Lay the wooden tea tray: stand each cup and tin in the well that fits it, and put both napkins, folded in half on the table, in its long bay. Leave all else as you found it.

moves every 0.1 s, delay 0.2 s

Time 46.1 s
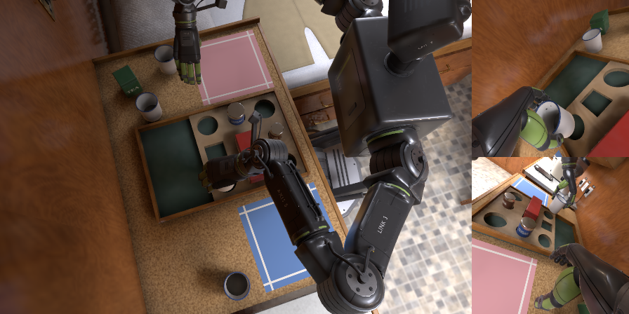C571 R467713404500600500499500400081t515498625i521595625m504595625r487595621l473593608e527667468 L494714314500600499600500508059t515490624i522417625m504417626r488423622l473421609e549648247

R460498529500505501500e482504478
R468498523500504500500e483502476 L501499499
R477498518
R488498510501501501500
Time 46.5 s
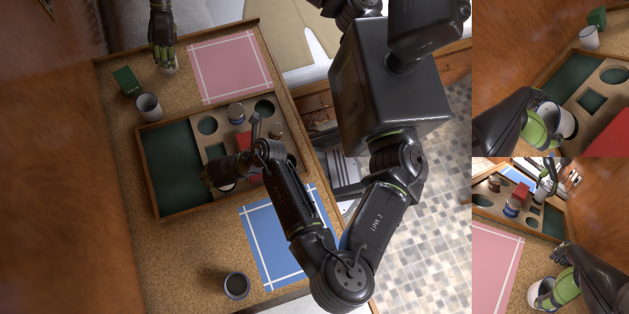C571 R450713416500600499492499400081t515498625i521595625m504595625r487595621l473593608e520668459 L494718314500600499600500508059t515490624i522417625m504417626r488423622l473421609e549650247

hold
hold
hold
hold
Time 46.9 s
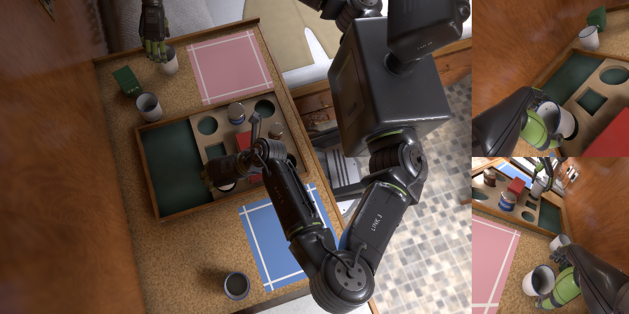C571 R446713419500600500491500400081t515498625i521595625m504595625r487595621l473593608e518668456 L494718314500600499600500508059t515490624i522417625m504417626r488423622l473421609e549650247

hold
R501498499
R501498498 L501499499
hold
L501499499
hold
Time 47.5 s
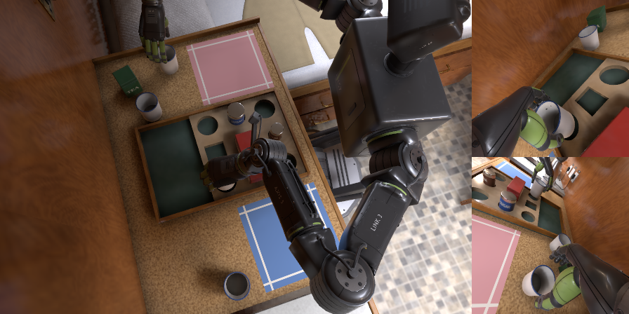C571 R446713418500600500491500400081t515498625i521595625m504595625r487595621l473593608e518668456 L494718314500600499600500508059t515490624i522417625m504417626r488423622l473421609e549650247

hold
R502500500 L501500500
R501502501 L502501500
R501504502 L502503500
R501504502 L502504500
R501504502500501500500 L502504500
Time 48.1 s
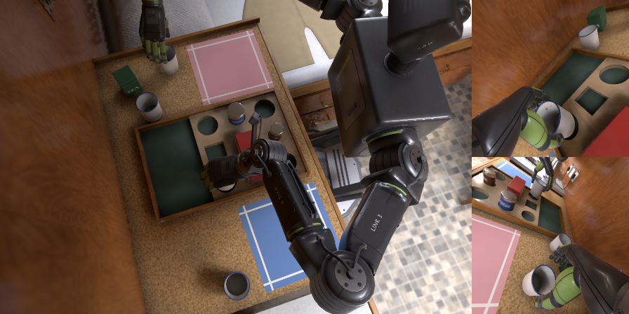C571 R446714419500600500491500400081t515498625i521595625m504595625r487595621l473593608e518669456 L494719314500600499600500508059t515490624i522417625m504417626r488423622l473421609e548651247

R501504502 L502504500t501481498i498511499m501509498
R501504501 L502503500
R501504500 L501503500
R501504499 L501503500
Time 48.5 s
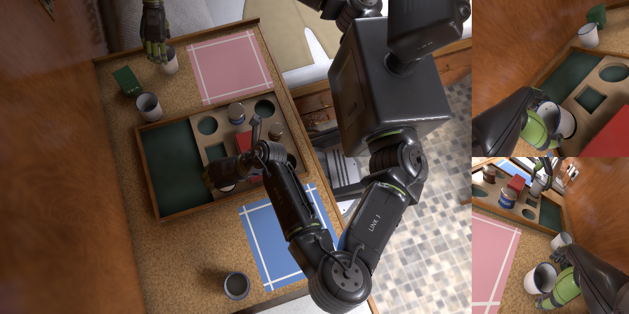C571 R446717420500600500490500400081t515498625i521595625m504595625r487595621l473593608e518670456 L494721314500600499600500508059t515490624i521417625m504417625r488423622l473421609e548652247

R501505499 L501503499
R501505500 L501503500
R502504500 L501503500
R502504500 L501503500
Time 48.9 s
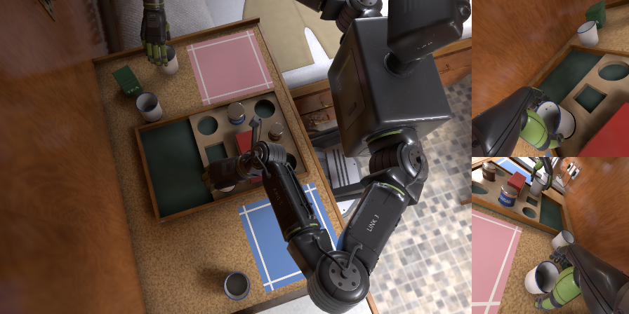C571 R446719420500600500490500400081t515498625i521595625m504595625r487595621l473593608e518671456 L494723314500600499600500508059t516490624i521417625m504417625r488423622l473421609e547653247

R501505500 L501503500
R501504499 L501503500
R501504499 L501503499
R502504500 L501503499
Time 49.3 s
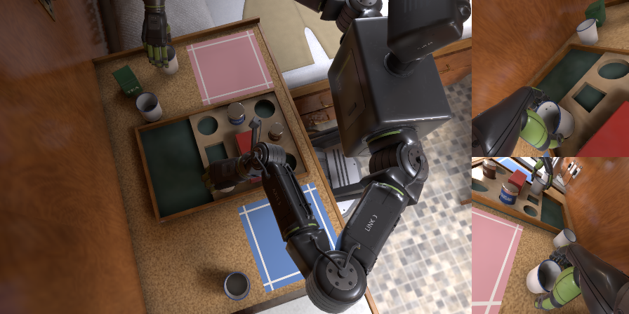C571 R446722420500600500490500400081t515498625i521595625m504595625r487595621l473593608e518672456 L494725314500600499600500508059t516490624i521417625m504417625r488423622l473421609e547654247

R502504500 L501503500
R501503500 L501504500
L501504500
L501499500
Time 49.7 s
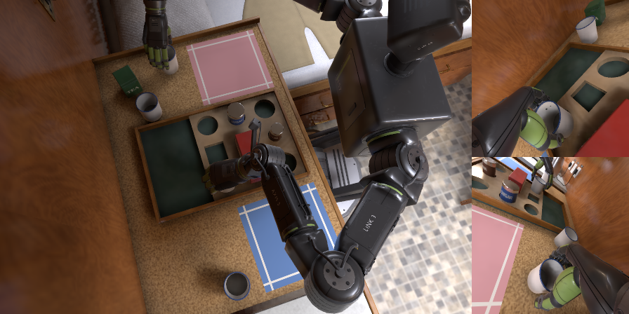C571 R446724420500600500490500400081t515498625i521595625m504595625r487595621l473593608e518674457 L494726314500600499600500508059t516491624i521417625m504417625r488423622l473421609e546655247

hold
L501499499
hold
R502498500
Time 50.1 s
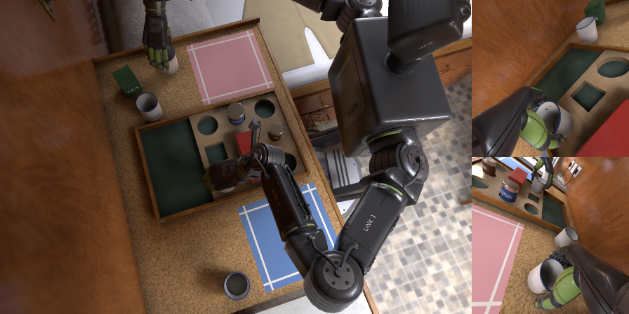C571 R446724420500600500490500400081t515498625i521595625m504595625r487595621l473593608e518674456 L494726314500600499600500508059t516491624i521417625m504417625r488423622l473421609e546655247

hold
Rt500501500i500498500m500497500r500497500l499497501 Lt500482498i500510500m500507499
Rt500504500i500495500m500495500r500494500l499494501 Lt500492500i500504500m500503500
Ri500495500m500495500l500495501 Lt500501500i500499500m500499500
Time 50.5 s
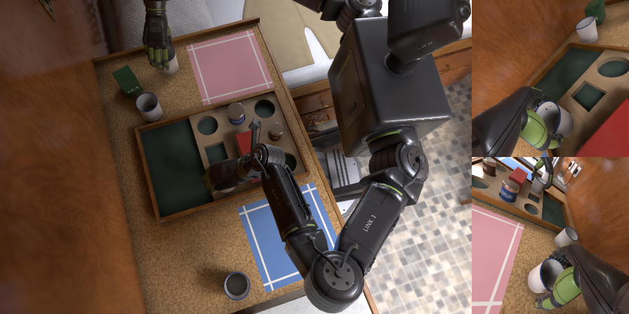C571 R446724420500600500490500400081t515499625i521595625m504594625r487594621l473591608e518674457 L494726314500600499600500508059t516491624i521417625m504417625r488423622l473421609e546655247

Rt500504500i500495500m500495500r500494500l500499499 Lt500503500i500498500m500498500r500497500l500497500
Rt500504500i500495500m500501500r500495500l499502499 Lt500504500i500496500m500496500r500495500l500495500
Ri500495500m500501500r500495500l499503498 Lt500511500i500488500m500488500r500484500l500486499
Rt500504500i500495500m500502500r500495500l499503498 Lt500509500i500490500m500490500r500484500l500488498
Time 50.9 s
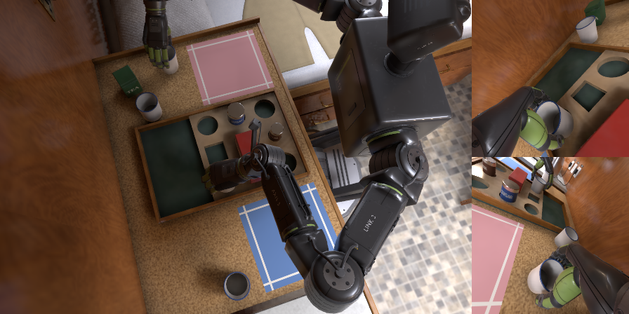C571 R446724420500600500490500400070t515504625i521588625m504589625r487587621l474583611e518674457 L494726314500600499600500508064t516494624i521414625m504415625r488420622l473419609e546655247

R501498500t500504500i500501500r500495500l499503498 Lt500505500i500494500m500494500
Rt500504500i500502500r500495500l499508498 Ll500496498
Rt500504500r500495500 Li500501500
Rt500504500r500495500
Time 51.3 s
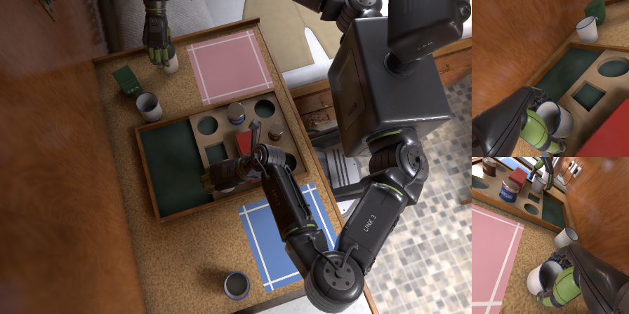C571 R446724420500600500490500400066t515508625i521587625m504591625r487581621l473584611e518674456 L494726314500600499600500508082t516502625i521404625m504405625r488405622l473409609e546655247

Ri500497500m500498500r500504500
Rt500511499i500493500m500496500
Rt500518498i500490500m500495500l500499500
Rt501517498i500490500m500496500r501500500
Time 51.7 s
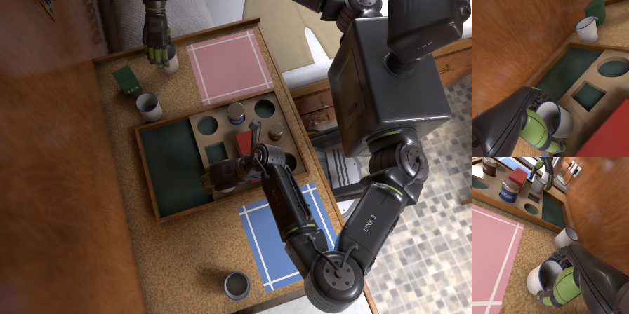C571 R446724420500600500490500400063t516510625i521586625m504589625r487582622l472590609e518674456 L494726314500600499600500508081t516502625i521406625m504405625r488405622l473407608e546655247

Rt501518498i499487499m500493499r501496500
Rm500492499l500498500
Rr500496500 L502494494
Rm501494500 L503487486
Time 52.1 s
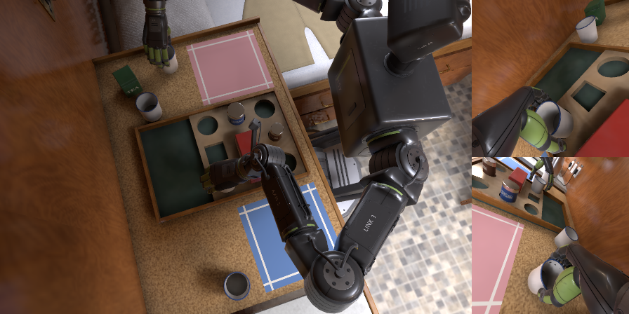C571 R446724420500600500490500400058t516513624i521584625m504588625r488583622l472588609e518674456 L494726314500600499600500508081t516502625i521406625m504405625r488405622l473407608e546655247

R502498499 L504479475t499499500
Rr500497500l500499500 L504472465
R501497499 L505472458
L505476453499499500500e544507477
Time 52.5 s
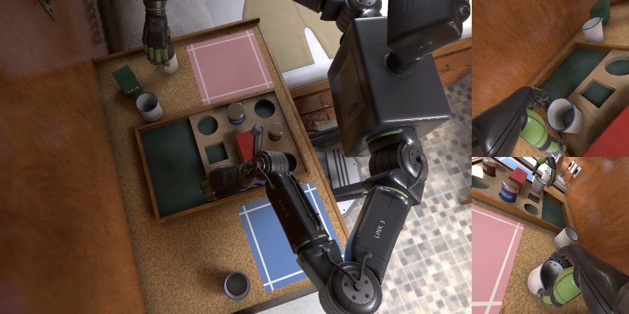C571 R446724420500600500490500400058t516512624i521584625m504587625r487582622l472587609e518674457 L496718304500600500600500508081t515501625i521406625m504405625r488405622l473407608e558655240

R506493495t500519497l500499500 L505484449e544515479
R512488490500499500500 L506491447500500500500e544522482
R520480483500498500500 L506496446e543525485
R527473476500497500500 L506498447e538524490
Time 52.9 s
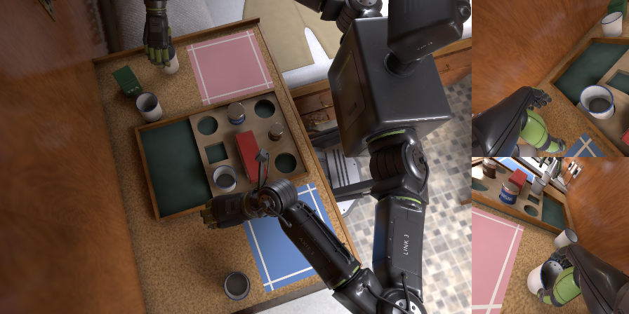C571 R448721417500600500491500400058t516512624i521584625m504587625r487582622l472585609e519672459 L498711282500600500600500509081t515501625i521406625m504405625r488405622l473407608e578661230

R531469472500497500500 L506501447e535523493
R532469471500497500500 L506504447
R533471470499497500500 L506509449
R535474468499496500500 L505513453499499501500
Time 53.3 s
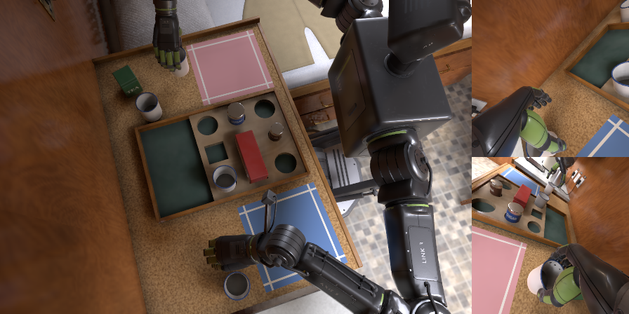C571 R460709406499600501495501400058t516512624i521584625m504587625r487582622l472585609e524666465 L501712259500600500600500508081t515501625i521406625m504405625r488405622l473407608e593672227

R536479466500496500500e505488503 L504512462
R538485466500496499500e503487500 L504509472
R539491465499496499500 L503505485
R540496465499496499500 L501501495
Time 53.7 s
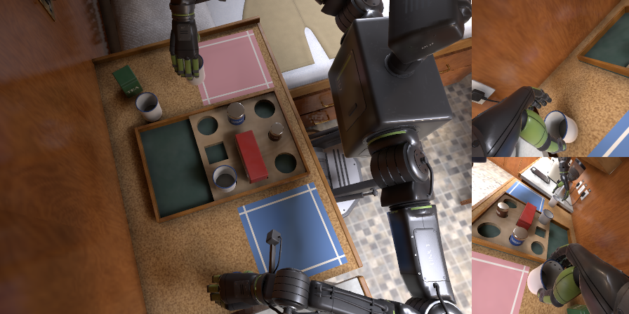C571 R476700391499600501501501400058t516512624i521584625m504587625r487582622l472585609e527661466 L503718242500600500600500509081t515501625i521406625m504405625r488405622l473407608e601678227

R540498465499496500500
R539498465500496500500 L501498502
R539498464500496500500e492489486
R539499464499496500500e492487484
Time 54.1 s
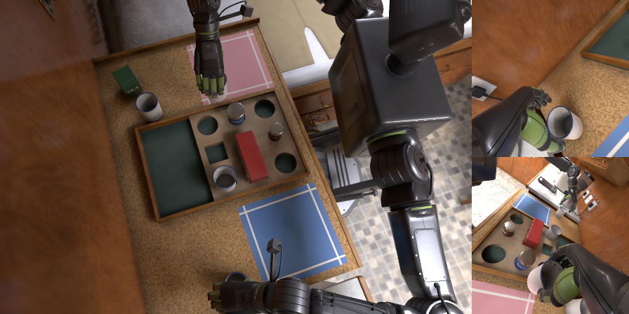C571 R493699375500600501507501400058t516512624i521584625m504587625r487582622l472585609e525659464 L503718241500600500600500509081t515501625i521406625m504405625r488405622l473407608e601678228

R540499464499496500500t499518497r501497499l500499500
R540499465500496500500
R539498465500496500500
R539499465499496500500e489485470
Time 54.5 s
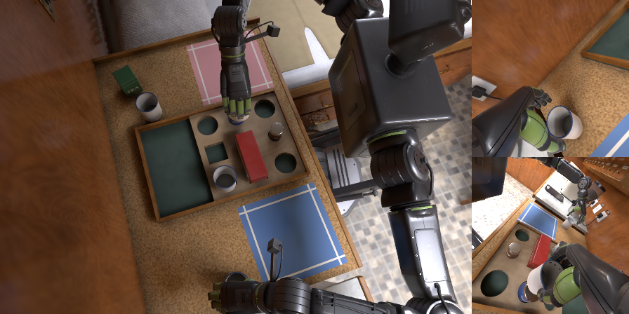C571 R511699359499600501514501401058t516512624i521584625m504587625r487582621l472584609e521653456 L503718240500600500600500509081t515501625i521406625m504405625r488405622l473407608e601678228

R539499464499496500500e490482467
R539499464499496500500e491482463
R539499465499496500500e493483459
R539500465500496500500e495483457
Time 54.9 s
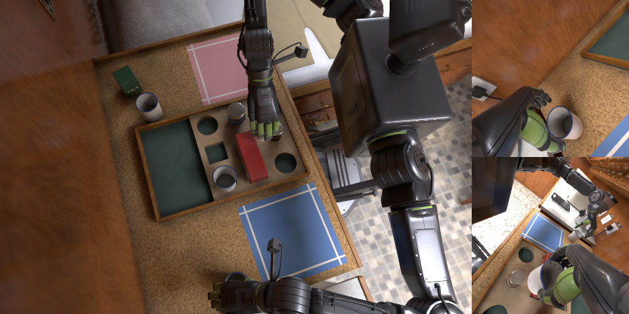C571 R528700343500600500520500402058t515512624i521584625m504587625r487582621l472584609e517646441 L503718240500600500600500509081t515501625i521406625m504405625r488405622l473407608e601678228

R532511472500496500500e496489461
R522527481
R511531491499499500500
R504527499 L500498502
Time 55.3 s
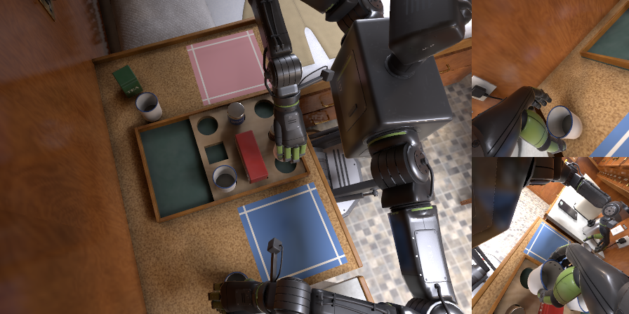C571 R542706330500600501525501403058t515512624i521584625m504587625r487582621l472584609e515641425 L503718240500600500600500509081t515501625i521406625m504405625r488405622l473407608e601678228

R501516502
hold
hold
hold
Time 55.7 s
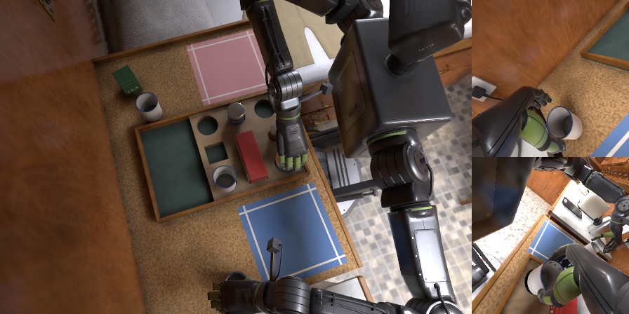C571 R543714329500600500525500403058t515512624i521584625m504587625r487582621l472584609e514644422 L503718241500600500600500509081t515501625i521406625m504405625r488405622l473407608e601678228

hold
hold
R500499502 L501498503
hold
R500499502
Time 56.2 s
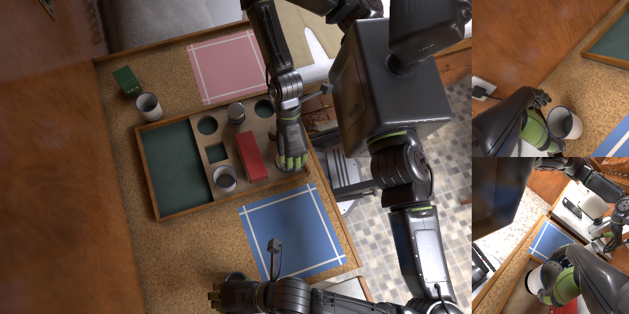C571 R543713329500600500526500403058t515512624i521584625m504587625r487582621l472584609e514644422 L503718240500600500600500509081t515501625i521406625m504405625r488405622l473407608e601678228

hold
hold
R501500501 L501500501
R502501500t501519498l500499500 L501501502
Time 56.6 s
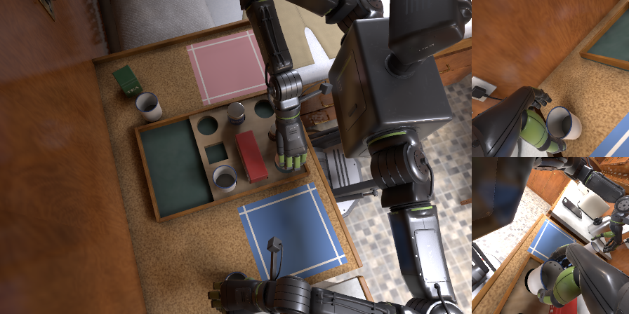C571 R542714330500600500525500403058t515512624i521584625m504587625r487582621l472584609e514644422 L503718241500600500600500509081t515501625i521406625m504405625r488405622l473407608e601678228

R503503500 L502503503500501500500
R503503500 L502504503
R502503499 L502504502
R502503499 L502504502
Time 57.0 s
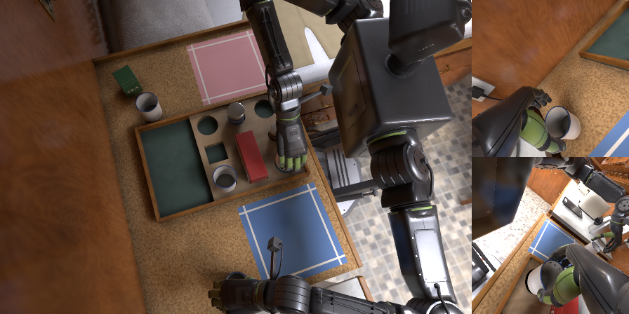C571 R543715329500600500526500403058t516512624i521584625m504587625r487582621l472583609e513644421 L503720242500600500600500508081t515501625i521406625m504405625r488405622l473407608e601678228

R502503500 L501505502
R502503501 L501505502
R501504501 L501504501
R501504501e500498496 L501504501
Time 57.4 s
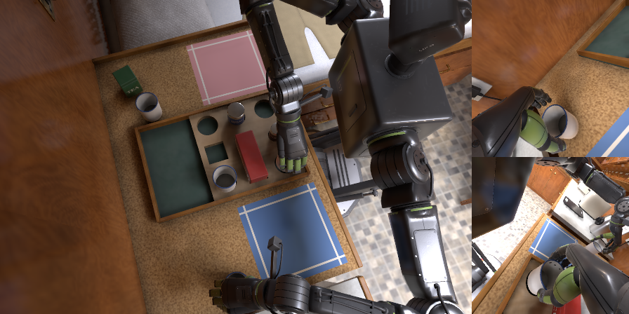C571 R543717329500600500526500403058t516512624i521584625m504587625r487582621l472583609e513645420 L503722242500600500600500508081t515501625i521406625m504405625r488405622l473407608e602678228

R501503501 L501504501
R501503501 L501504501
R501504502 L501505501
R500503502 L501505501
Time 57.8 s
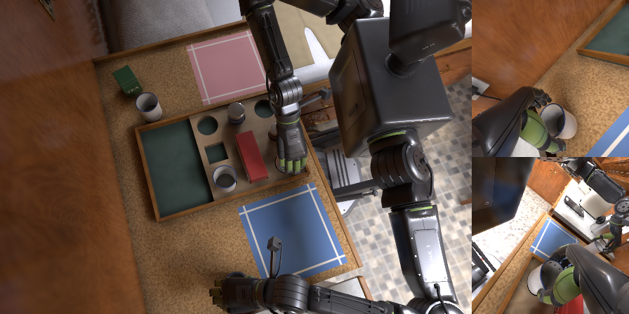C571 R543719329500600500526500403058t516512624i521584625m504587625r487582621l472583609e513644419 L504725242500600500600500508081t515501625i521406625m504405625r488405622l473407608e602678228

R500503501 L501504501
R501503501 L500504501
R501503501 L500504501
R501503501 L501504501
